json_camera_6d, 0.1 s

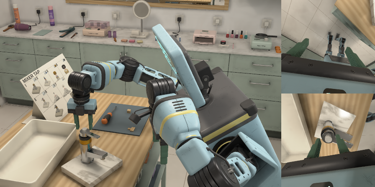R -237 138 1424, 1 89 45, 100 4 -9, 45. L 61 177 1086, 1 89 45, -16 -44 88, 110. Base. Camera 1825, -1 -90 -45
{"right": {"position": [-0.237, 0.138, 1.424], "rotation": [0.096, -0.446, 0.890, 0.995, 0.035, -0.090], "gripper": 0.045}, "left": {"position": [0.061, 0.177, 1.086], "rotation": [-0.988, 0.080, -0.134, -0.156, -0.440, 0.884], "gripper": 0.110}, "base": [0.000, 0.000, 0.000]}

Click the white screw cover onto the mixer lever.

{"right": {"position": [-0.235, 0.115, 1.416], "rotation": [0.096, -0.446, 0.890, 0.995, 0.035, -0.089], "gripper": 0.045}, "left": {"position": [0.061, 0.177, 1.086], "rotation": [-0.988, 0.080, -0.134, -0.156, -0.440, 0.884], "gripper": 0.110}, "base": [0.000, 0.000, 0.000]}
